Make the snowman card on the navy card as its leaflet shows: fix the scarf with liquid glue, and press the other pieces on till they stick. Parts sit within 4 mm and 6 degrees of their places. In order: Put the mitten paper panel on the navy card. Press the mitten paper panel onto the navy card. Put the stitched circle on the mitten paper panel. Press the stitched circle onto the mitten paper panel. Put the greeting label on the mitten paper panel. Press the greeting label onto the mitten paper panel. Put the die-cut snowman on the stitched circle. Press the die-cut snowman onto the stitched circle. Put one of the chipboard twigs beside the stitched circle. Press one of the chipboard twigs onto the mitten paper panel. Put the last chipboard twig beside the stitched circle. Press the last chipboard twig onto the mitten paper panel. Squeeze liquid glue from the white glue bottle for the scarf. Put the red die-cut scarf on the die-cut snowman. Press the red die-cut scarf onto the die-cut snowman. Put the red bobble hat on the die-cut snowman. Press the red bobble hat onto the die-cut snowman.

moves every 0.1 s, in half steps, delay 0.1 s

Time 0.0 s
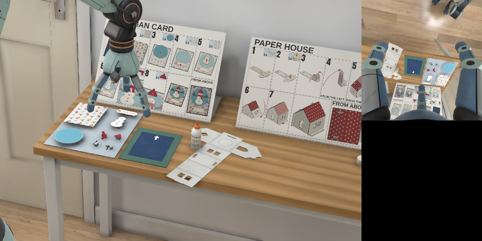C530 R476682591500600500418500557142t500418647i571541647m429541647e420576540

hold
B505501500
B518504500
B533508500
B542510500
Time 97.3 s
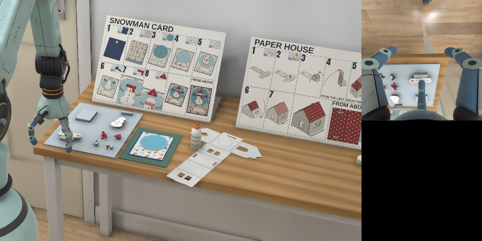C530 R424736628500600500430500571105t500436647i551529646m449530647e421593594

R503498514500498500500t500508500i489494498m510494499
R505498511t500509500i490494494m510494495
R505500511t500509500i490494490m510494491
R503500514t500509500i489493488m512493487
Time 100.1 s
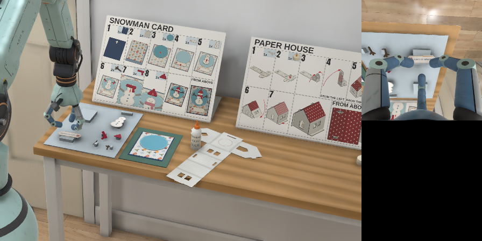C530 R430737647500600500426500567036t500474632i522513633m477513633e423601600

R501506502
hold
hold
hold
hold
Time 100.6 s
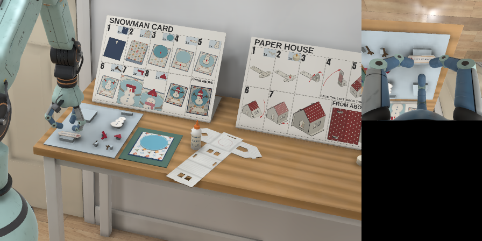C530 R431738648500600500426500567036t500474632i522513633m477513633e423602601

R498512494
R495524489
R496530491
R498528494
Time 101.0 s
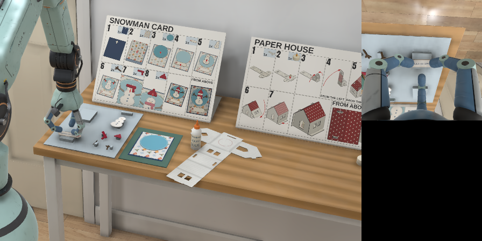C530 R430741646500600500426500567036t500474632i522513633m477513633e423603602

R501522497
R502512499
R500506500
Ri501500500
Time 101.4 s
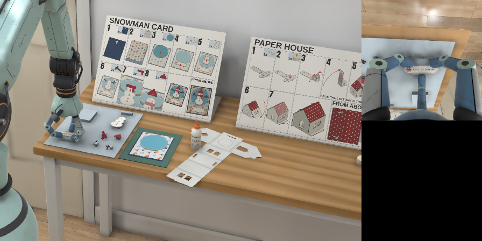C530 R430745646500600500426500567036t500474632i522513633m478513633e424606604

Rt500504500i496497500m504497500
hold
Rt500504500m504498500
Rt500503500i497498500
Rt500498500i499500500m501500500
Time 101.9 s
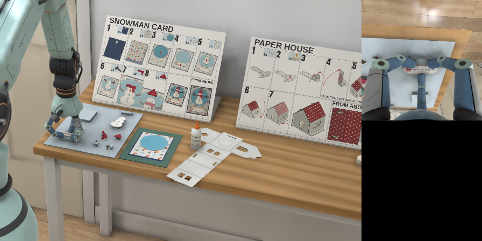C530 R430745646500600500426500567028t500478632i518510632m480511632e424606604

Rt500500499i497499498m503498498
hold
Rt500502500i497499499m504498499
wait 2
R500500500500506500500
R500500500500512500500
R499500498500516500500
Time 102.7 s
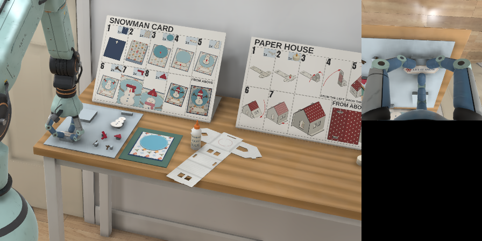C530 R430745646500600500427500568027t500478632i518509632m480511632e424606604

R499498498500516500500
R500492500500510500500t500501499i496500498m504497498
R504484500500506500500i497500499
R517478495498518501500
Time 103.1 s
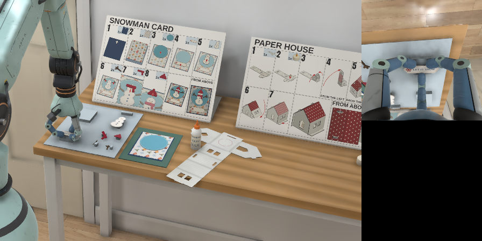C530 R430744646500600501434500575026t500479632i517508632m480511633e424605604

R534474493498536501500t500501500
R546482492500554500500m505498498
R554494489500570500500
R556498488500578500500
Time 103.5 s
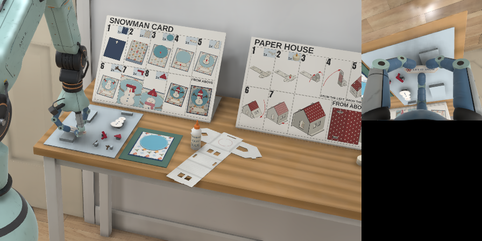C530 R436740644500600500456500590026t500479632i517508632m480511633e426602601

R556500488500578500500
R556500488500578500500
R556500488500576500500
R556502490499578498500
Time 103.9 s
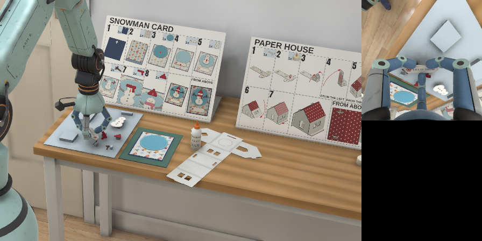C530 R449740641500600500514500599026t500479632i517508632m480511633e433603598

R556502490499578498500
R556502488500578500500
R556500488500578500500
R557500487500578500500
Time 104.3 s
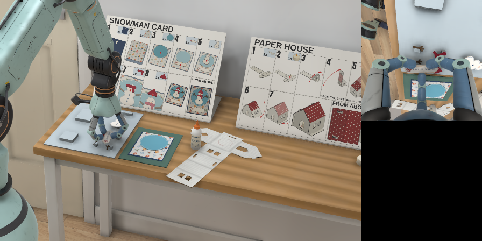C530 R461740639500600500567500574026t500479632i517508632m480511633e439604597

R558500489502578499500
R556502488500578500500
R554500489500578500500
R554500489499578498500
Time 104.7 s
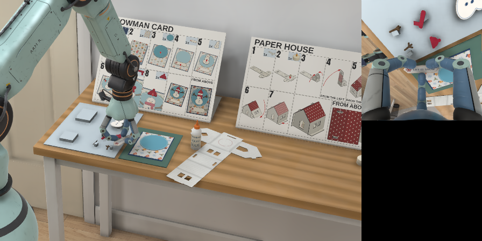C530 R474740636500600500598500522026t500479632i517508632m480511633e445606594

R556500488499578498500m506498497
R556504488500576500500
R554508489502574499500
R540516492501562497500
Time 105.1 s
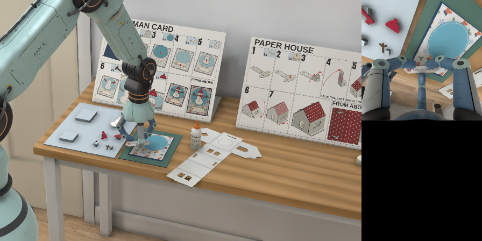C530 R486740633500600500593500463025t500479632i517508632m481512633e451609592

R526522494499548498500
R512520497500530500500
R504514500500516500500
hold
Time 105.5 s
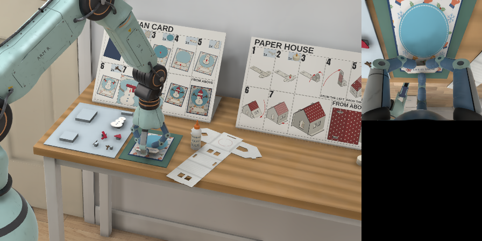C530 R492744632500600500573500431025t500479632i517508632m481512633e455613593

hold
hold
hold
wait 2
Ri498499500m506497497
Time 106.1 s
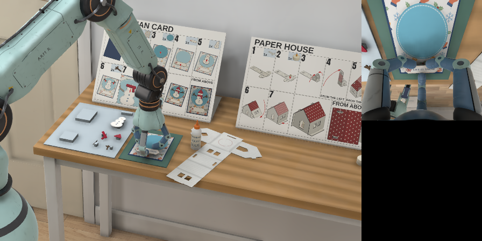C530 R492745632500600500571499430025t500479632i517508632m481512633e455614593

hold
hold
R502506499500504500500
R502512499500506500500
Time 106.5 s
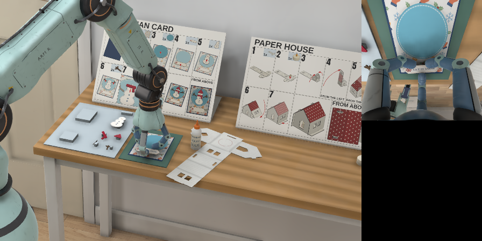C530 R492745632500600500571499429025t500479632i517507633m481512633e455614593

R502512499500504500500
R501506502i498501499m504498498
R500504500500502500500i499500500m501499499
R500502500t500499500i501501500m499501500
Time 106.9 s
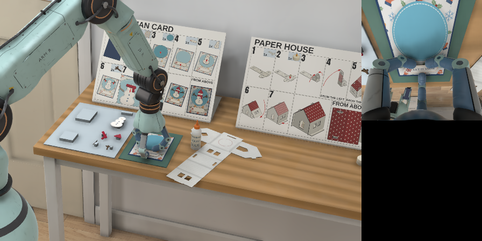C530 R493747632500600500569499427025t500479632i517507633m481512633e456615594

Rt500496500i503502500m497502500
Ri504502500m497502500
Rt500498500i505503500m498501500
hold
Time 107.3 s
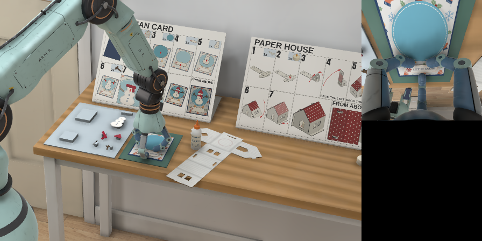C530 R493747632500600500568499427031t500475632i520508633m479513633e456615594

hold
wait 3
R500498500
hold
R500496500i500501500
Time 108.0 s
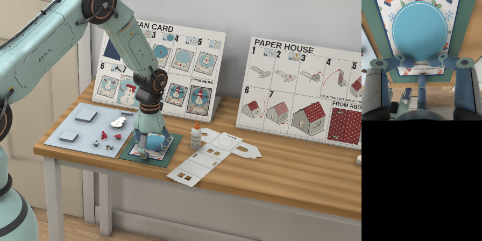C530 R493747632500600500568499427034t500476632i523510633m479513633e456615594

R500494500i499502500m500499500
R500494500
R500494500
hold
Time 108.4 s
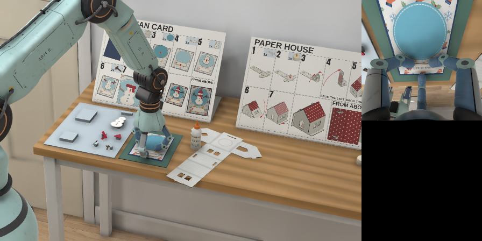C530 R493746632500600500568499427034t500476632i522512633m478513633e456615593

hold
hold
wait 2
R496500491
R493502479
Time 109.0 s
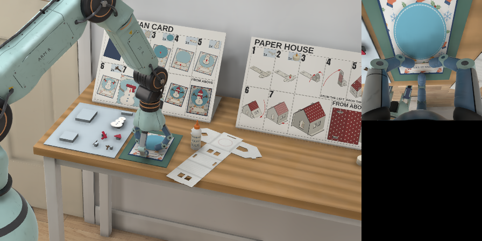C530 R492746632500600500568499427033t500476632i522512633m479512633e455614593

R493502479
R494502481
R498504490
R498508496
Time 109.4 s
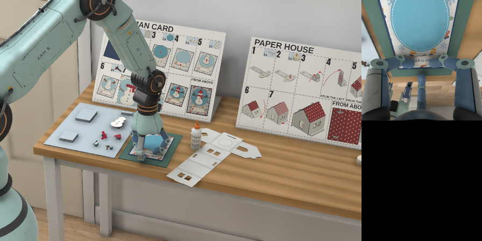C530 R491746627500600500568499427033t500476632i522512633m479512633e455612592

R500510500
R499510498
R497510499
R497512499t500499501
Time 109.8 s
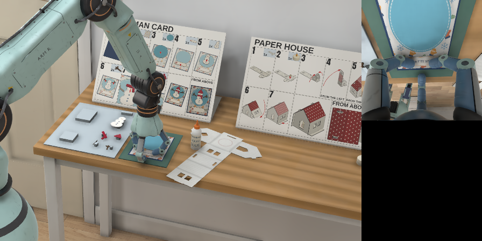C530 R491747627501600500568500427033t500476632i522512632m479512633e456613592

hold
Ri500500502
Rt500498502
Rt500498503
hold
Ri500501503
Rt500498503
hold
R498510496t500495503i502502503m499501500
R498500496
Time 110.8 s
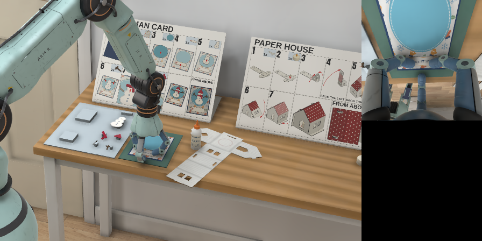C530 R491747627501600500568500427033t500476632i521512632m479512633e456613592

R497486499t500496503i501501503m500500499
R496464502m501499500
R496446506t500502499i499499499
R486448519t500503498i499499498
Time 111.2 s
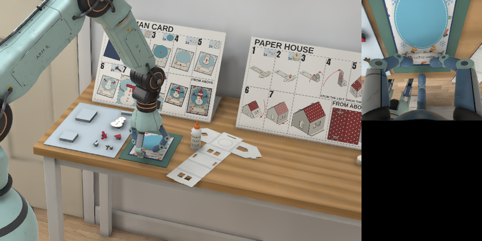C530 R490742627501600500568500427037t500472635i522513635m478513633e454610591

R478458531
R478474531
R482488525
R489494515
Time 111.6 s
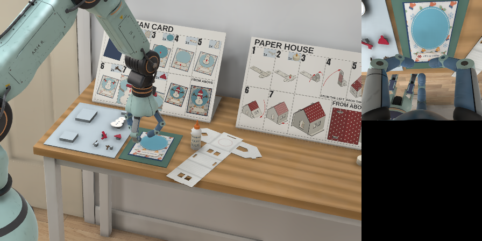C530 R486734633501600500568499427034t500475633i521512633m479512633e450605590

hold
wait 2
Rt500498502i502501502m498501502
Rt500488509i512507510m487507510
Rt500466516i530518516m469518516
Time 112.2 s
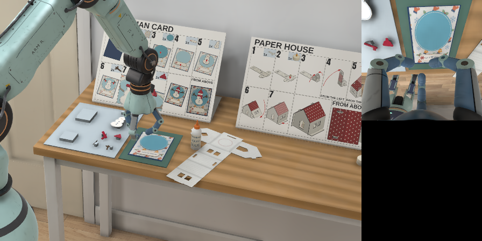C530 R485734634500600500568499427034t500474633i522512633m479512633e449605591

Rt500451512i541523512m459524512
Rt500459504i536521503m464521503
Rt500480498
Rt500490498i510506498m490506498
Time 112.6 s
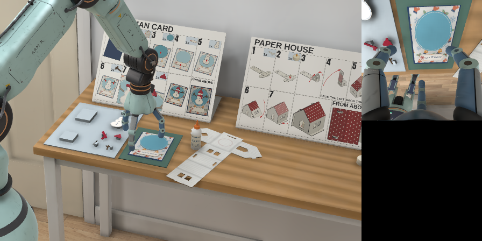C530 R485734634500600500568499427126t500428649i561535649m439535649e449605591

Rt500495499
Rt500499500
Rt500500499i499500500m501500500
R496500506t500512500i490494500m510494500
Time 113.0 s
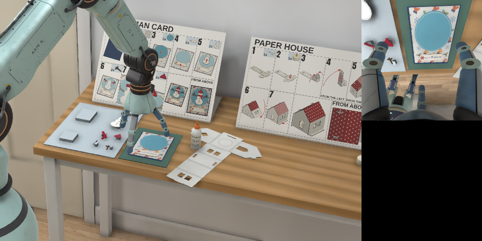C530 R485734634500600500568499427142t500418647i571541647m429541647e449605591

R491500515t500511500
R486502519t500511499i491495499m509495499
R486502519t500506499i492495499m508495499
R487500521501502502500t500505500i491495500m509495500
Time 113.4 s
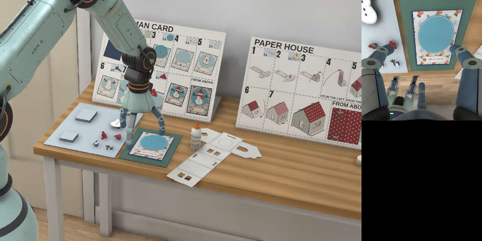C530 R484734637500600500569499427123t500431647i560535647m439535647e448606592

R485500521t500505500i490494500m510494500
R484502519500502500500t500506500i490494500m510494500
R486502519t500507500i490494500m510494500
R486500519500502500500t500508500i490494500m510494500
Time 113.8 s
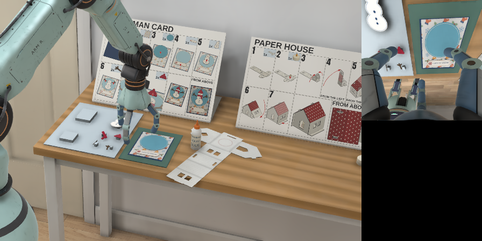C530 R481734641500600500568500426101t500438647i549528647m451529647e446607594

R487500521t500508500i490494500m510494500
R487500521502502499500t500508500i490494500m510494500
R486500519t500508500i490494500m510494500
R486500519500502500500t500509500i489494500m511494500
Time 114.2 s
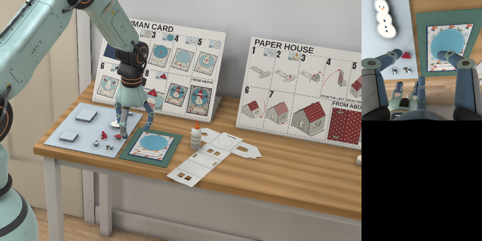C530 R478734646500600500567500425077t500447647i538522647m462522647e445608596

R486500519500504500500t500512500i495497500m505497500
R487500521t500512500i495497500m505497500
R484502519500502500500t500512500m503498500
R484502519t500501499i496498499m504498499
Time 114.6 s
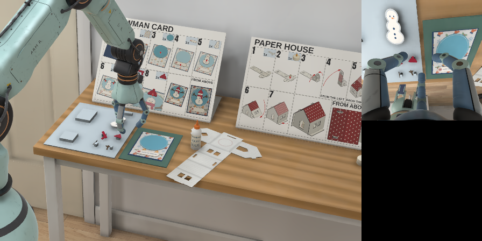C530 R475734650500600500565500424055t500461647i529517647m471517647e443609598

R487500521500502500500t500502499i494496498m507496498
R487500521t500502500i498499500m502499500
R486500519500502500500t500506499i496498499m503498499
R486500519
